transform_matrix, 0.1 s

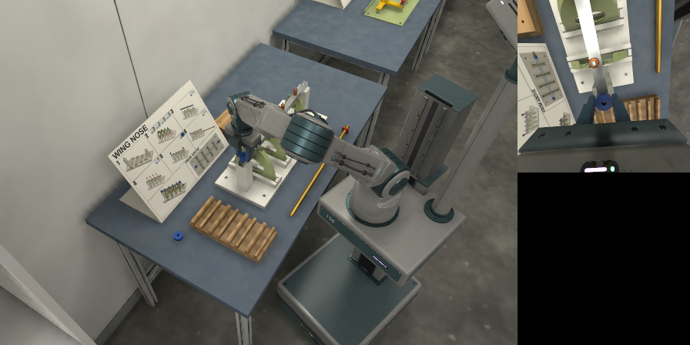R 259 -390 189, 0 0 -100, -21 98 0, 30. Base. Camera 828 341 1255, -41 -47 -78, -75 66 0
matrix: -0.978 -0.210 -0.001 0.259 -0.210 0.978 -0.003 -0.390 0.002 -0.002 -1.000 0.189; gripper: 0.030
base: 0.000 0.000 0.000

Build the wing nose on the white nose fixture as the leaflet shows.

matrix: -0.987 0.158 -0.002 0.260 0.158 0.987 -0.002 -0.388 0.002 -0.003 -1.000 0.189; gripper: 0.042
base: 0.000 0.000 0.001
